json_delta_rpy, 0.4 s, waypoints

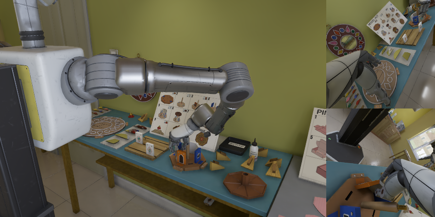R 524 -231 71, 24 22 -95, -62 79 2, 12, tips 15 31 134, 16 71 135, 6 47 78, -11 43 71. L 498 403 222, 0 0 -100, -82 57 0, 104, tips 9 10 133, 25 -112 135, 6 -113 135, -11 -113 131. Base. Camera -396 -705 650, 81 48 -33, 50 -86 -3

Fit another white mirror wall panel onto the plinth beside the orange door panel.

{"right": {"position": {"x": -0.5, "y": 3.4, "z": 50.0}, "rotation": {"roll": 0.0, "pitch": 0.0, "yaw": 1.0}, "thumb": {"thumb_x": -0.2, "thumb_y": 0.1, "thumb_z": 0.0}, "index": {"index_x": -0.2, "index_y": -0.6, "index_z": -0.1}, "middle": {"middle_x": 0.0, "middle_y": -0.1, "middle_z": 2.4}, "ring": {"ring_x": 0.0, "ring_y": 0.0, "ring_z": 0.4}}, "left": {"position": {"x": 0.0, "y": 0.1, "z": -0.2}, "thumb": {"thumb_x": 0.0, "thumb_y": -0.1, "thumb_z": 0.0}, "middle": {"middle_x": 0.0, "middle_y": 0.1, "middle_z": 0.0}}}
